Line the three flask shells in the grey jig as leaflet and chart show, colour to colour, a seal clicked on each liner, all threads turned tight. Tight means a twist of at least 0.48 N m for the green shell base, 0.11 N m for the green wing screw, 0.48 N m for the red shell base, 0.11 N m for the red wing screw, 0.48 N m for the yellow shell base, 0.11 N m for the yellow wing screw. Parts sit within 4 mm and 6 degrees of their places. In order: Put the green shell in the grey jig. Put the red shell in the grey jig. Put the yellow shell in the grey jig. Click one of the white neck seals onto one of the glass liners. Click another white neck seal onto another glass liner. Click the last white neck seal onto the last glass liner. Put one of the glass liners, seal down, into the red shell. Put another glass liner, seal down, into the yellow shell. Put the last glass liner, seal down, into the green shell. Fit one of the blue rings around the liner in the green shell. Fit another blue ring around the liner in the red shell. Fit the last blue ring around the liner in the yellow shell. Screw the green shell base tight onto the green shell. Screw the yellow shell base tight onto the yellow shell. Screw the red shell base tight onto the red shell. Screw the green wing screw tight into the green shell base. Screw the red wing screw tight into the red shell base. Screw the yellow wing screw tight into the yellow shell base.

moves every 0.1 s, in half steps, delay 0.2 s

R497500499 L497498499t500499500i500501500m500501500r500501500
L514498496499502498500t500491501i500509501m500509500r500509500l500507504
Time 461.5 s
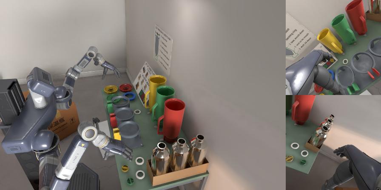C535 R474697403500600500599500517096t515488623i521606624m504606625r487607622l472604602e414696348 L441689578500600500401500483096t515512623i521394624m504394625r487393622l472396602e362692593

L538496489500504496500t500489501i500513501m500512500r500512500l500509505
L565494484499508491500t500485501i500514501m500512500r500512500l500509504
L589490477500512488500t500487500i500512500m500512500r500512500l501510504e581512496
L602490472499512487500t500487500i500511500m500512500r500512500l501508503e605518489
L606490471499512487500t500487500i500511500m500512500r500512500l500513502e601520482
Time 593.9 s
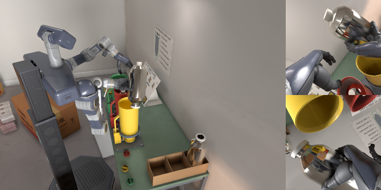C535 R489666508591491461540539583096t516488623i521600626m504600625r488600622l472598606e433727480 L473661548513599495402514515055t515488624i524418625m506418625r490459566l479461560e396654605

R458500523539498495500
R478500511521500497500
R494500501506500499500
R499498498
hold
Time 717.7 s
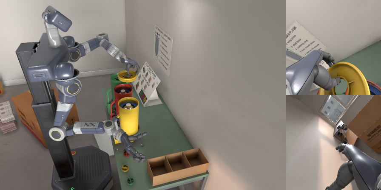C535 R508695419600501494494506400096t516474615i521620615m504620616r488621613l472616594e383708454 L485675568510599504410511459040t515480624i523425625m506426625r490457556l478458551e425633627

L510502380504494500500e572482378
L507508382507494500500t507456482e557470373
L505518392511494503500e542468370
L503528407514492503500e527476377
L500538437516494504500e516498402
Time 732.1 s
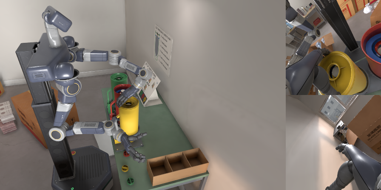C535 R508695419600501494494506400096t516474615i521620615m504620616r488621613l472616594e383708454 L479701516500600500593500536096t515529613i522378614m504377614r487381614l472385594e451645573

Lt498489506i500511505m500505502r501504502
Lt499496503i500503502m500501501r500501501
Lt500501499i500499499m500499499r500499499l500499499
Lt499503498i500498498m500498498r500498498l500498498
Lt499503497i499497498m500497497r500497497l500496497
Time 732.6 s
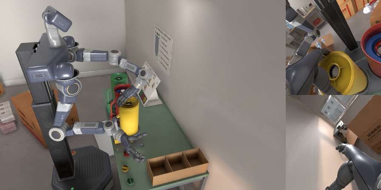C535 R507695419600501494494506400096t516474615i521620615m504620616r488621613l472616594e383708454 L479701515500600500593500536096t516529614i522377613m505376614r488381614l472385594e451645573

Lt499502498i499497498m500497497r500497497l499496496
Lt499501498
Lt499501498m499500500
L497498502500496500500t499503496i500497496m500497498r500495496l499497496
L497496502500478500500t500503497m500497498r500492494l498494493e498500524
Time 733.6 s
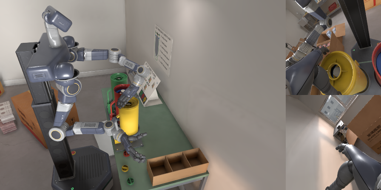C535 R508695419600501494494506400096t516474615i521620615m504620616r488621613l472616594e383708454 L479700515500600501569499572096t515536606i521370607m504370609r487370605l469376584e450645584

L496496498497402499500
L499498498499414498500e475450552
L497500499499422498500l500499499
L497500499499432498500e490424511
L497498499500440500500
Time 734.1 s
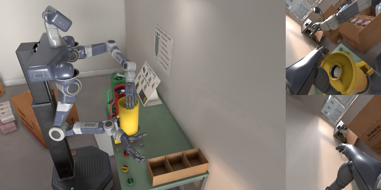C535 R507695419600501494494506400096t516474615i521620615m504620616r488621613l472616594e383708454 L479699515500600501485499599096t515536606i521370607m504370608r487370605l470376585e442639607

L497498499500444500500
L497500499498444501500
L497500499498442501500e505478481
L497498499500442500500e511522491
L499498498499440498500e517552490
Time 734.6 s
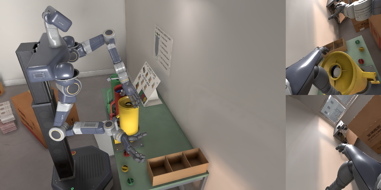C535 R508695419600501494494506400096t516474615i521620615m504620616r488621613l472616594e383708454 L479699515499600501434499576096t515536606i521370607m504370608r487370605l469375583e440619605

L502498499499424498500e526564473
L500502500500404500500
L500504500502392499500e537522410
L499506498502392499500
L499506498502406499500e523514405
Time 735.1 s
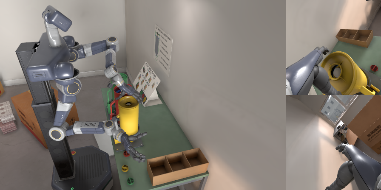C535 R508695419600501494494506400096t516474615i521620615m504620616r488621613l472616594e383707454 L479700514499600499401499512096t515536606i521370607m504370608r487370605l469375583e446630598

L498506501503428501500t500498502i500502502m500502502r500502502l501502502e513498427
L497504502503458501500t500491508i500510509m500510509r500510508l502509510
L497502502500484500500t500488510i500512510m500512510r500512510l502510510
Li500512509m500511508r500511508l502508509
L498502504t501495503i499501499m500498497r500502501l501501501
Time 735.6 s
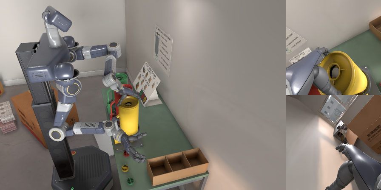C535 R508695419600501494494506400096t516474615i521620615m504620616r488621613l472616594e383708454 L479701514500600500414500449096t515533610i521375612m504375614r487375610l471380589e451632577

L497504502501514502500t501498500r500499499
L497504502501534502500
L497502502500558500500t498494503i500504502m500503501l500502502e491484552
L496502505500578500500t497494504i501504503
L496502505500590500500t497494504e477486583
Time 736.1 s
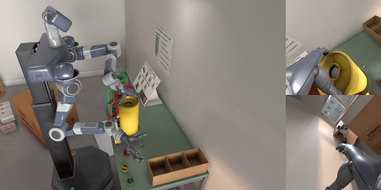C535 R508695419600501494494506400096t516474615i521620615m504620616r488621613l472616594e383708454 L479701514499600500407499464096t517532610i520377612m504375613r487380613l472383593e451632579

L496502505499594498500
L496504505499594498500e468492579
L496504505500594500500t497496503e468478563
L496504505500584500500e474476543
L498502504500570500500
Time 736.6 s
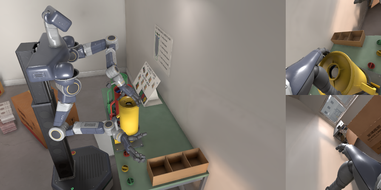C535 R507695419600501494494506400096t516474615i521620615m504620616r488621613l472616594e383708454 L478701514499600500411499545096t515531611i521377613m504376614r487379613l472386595e445628600

L500502504500562500500
L500502504497560499500t497497501i500505503m500504502r500502501
L499502503497560499500
L501502502498562501500t496496501i500507503m500505502e500594507
L501502502498572501500e504608491
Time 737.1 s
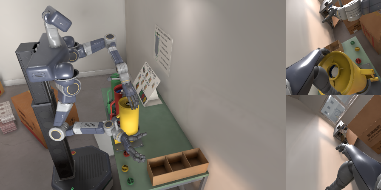C535 R507695419600501494494506400096t516474615i521620615m504620616r488621613l472616594e383708454 L478701515500600501455499589096t516529613i522376613m504375614r487379613l472386595e440628608

L501504502498584501500t495496502i500508504m501507503r501503502
L500502500497590499500
L500502500497592499500t496495502i499510505r501505502
L500504500498594501500e532506418
L499504498500594500500t496492504r500505502
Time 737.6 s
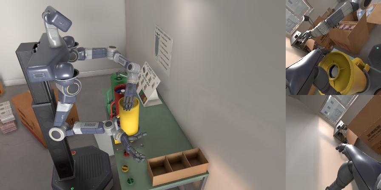C535 R507695419600501494494506400096t516474615i521620615m504620616r488621613l472616594e383708454 L478701515500600500526499597096t515529613i522377613m505376614r488379613l472386595e443649603

L497502499500580500500t494492504i500510505m501508503r501504502
L497502499499560503500t491491504i501511505
L497502502499538503500t488490504m503507502
Lt484488505i502511505
L495504503
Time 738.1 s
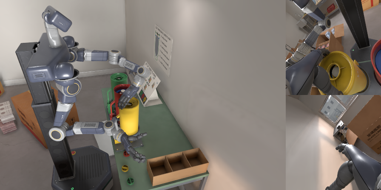C535 R508695419600501494494506400096t516474615i521620615m504620616r488621613l472616594e383708454 L479701515500600500580500561096t520529613i520378613m502377615r487382614l472386595e450648583

Lt489487506i503512506m505507502r501503501
L495504503498508501500
L497504502498504501500t490485506i503513506
L497504502498500501500t493485506i502513505m502507502e499496503
L495504503498498501500t496493503i501506503m500503501r500501501
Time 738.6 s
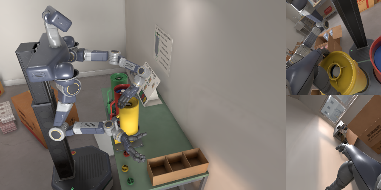C535 R507695419600501494494506400096t516474615i521620615m504620616r488621613l472616594e383708454 L479701515501600500581499559096t515528614i520379614m505378615r487383615l472386595e450648581

Lt501500500i499500500m499500500r499500500
L497504502499504503500t502502499i499498499m499499499r499499499l500498499
Lt502504498i499498498m499498498r500498498l500497497
Lt501505496i500497497m500497497r500496497l500496496
Lt501504496i501495496m500495496r500491493l498492492
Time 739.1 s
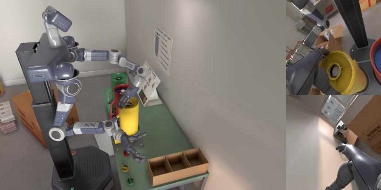C535 R508695419600501494494506400096t516474615i521620615m504620616r488621613l472616594e383708454 L479701515501600501580499560096t515530613i520376612m505376614r487381613l472385595e450647583

Lt500503496i501496496l498494494
Li501498498m500498498l499495495
Li501500500r500498498l499497496
Lt500501499i501500500r500498499l499497496
L498486501500504500500t500501498i500499499m500499498r500498498l499497496
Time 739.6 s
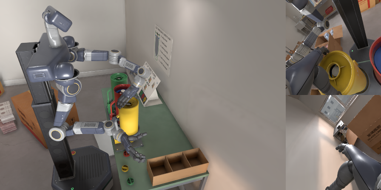C535 R508695419600501494494506400096t516474615i521620615m504620616r488621613l472616594e383708454 L479702515500600500580500560096t515535608i521372608m504371610r487372606l470378587e450647582

L497462502499510498500t500501499m500499499l499497496
L496450505
L494450506499500498500
L494466506
L496484505
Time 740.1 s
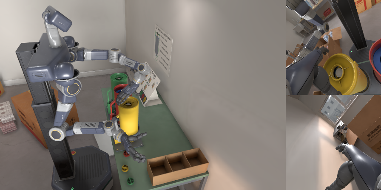C535 R508695419600501494494506400096t516474615i521620615m504620616r488621613l472616594e383708454 L479694516501600500583500556096t515536606i521371607m504370608r487370604l470377586e450645582

hold
hold
hold
Li501501501
Lt500495505i501507507m500504503r500511506l499500500
Lt501488511i502513512m501512510r500547510l501523516
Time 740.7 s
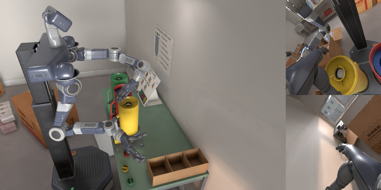C535 R508695419600501494494506400096t516474615i521620615m504620616r488621613l472616594e383708454 L478691516501600499582500557096t515536607i521371607m504370608r487369604l470377586e450643583

Lt500480514i502519514m502517513r502582486l506563514
Lt500481511i502518511m502518513r502575461l509580484
Lt500487506m501514508r504542454l507558458
Lt501494503m500508504r502510472l504523462
Lt500498501l501503482
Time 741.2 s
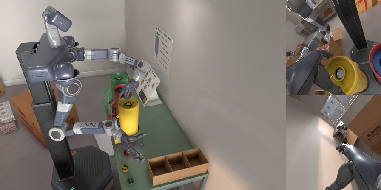C535 R508695419600501494494506400096t516474615i521620615m504620616r488621613l472616594e383708454 L478691516501600499582500557096t515516621i524391623m506388623r489456585l476452590e450643583

Ll501500498
Lr500500499l501500498
Lt500498501i500505501m500503500l501499498
L497482511497496499500t500489501i500515501m500511500
L497460523495492499500t500489501i500515501m500512500l500500499e493484535
L495438535490488499500t500487500i500512500m500512500e489476551
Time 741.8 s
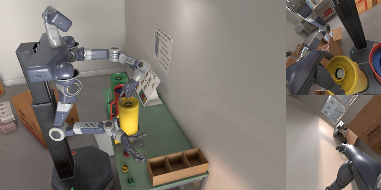C535 R508695419600501494494506400096t516474615i521620615m504620616r488621613l472616594e383708454 L478691516501600499582500557096t515512623i524395624m506394625r490460567l479461561e450643583

L494424545489486497500t499489500m500511500e485474558
L494430541492486498500t499494500i500504500m500505500e484478551
L495448531493490500500t500495500m500505500e485480537
L496472516496494500500t500493500i500504500m500502500r500500499l500500499e494492517
L499488505t500498500i500501500
